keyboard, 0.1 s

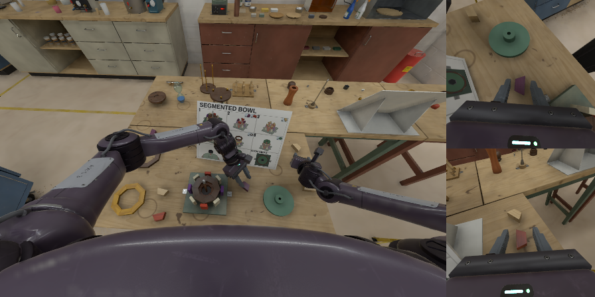R 387 636 372, 32 59 74, 92 0 -39, 51. L 97 636 253, 45 81 -38, -65 0 -76, 42. Base. Head 0 56. Camera 704, 0 83 56, 100 0 0

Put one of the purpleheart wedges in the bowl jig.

L> f5
